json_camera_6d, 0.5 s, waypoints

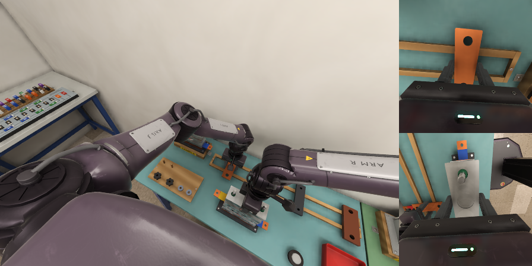R 180 257 560, 0 64 77, -49 67 -56, 56. L 172 184 823, 1 64 77, -88 -37 31, 48. Base. Camera 779, 0 -64 -77
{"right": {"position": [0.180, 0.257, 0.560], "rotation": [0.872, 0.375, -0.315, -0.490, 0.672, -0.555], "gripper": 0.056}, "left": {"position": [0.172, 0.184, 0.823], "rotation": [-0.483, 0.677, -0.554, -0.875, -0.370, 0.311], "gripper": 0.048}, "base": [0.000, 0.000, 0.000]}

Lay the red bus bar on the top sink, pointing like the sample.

{"right": {"position": [0.180, 0.262, 0.565], "rotation": [0.876, 0.371, -0.308, -0.482, 0.681, -0.551], "gripper": 0.071}, "left": {"position": [0.172, 0.184, 0.824], "rotation": [-0.483, 0.675, -0.558, -0.876, -0.372, 0.308], "gripper": 0.038}, "base": [0.001, 0.000, 0.000]}
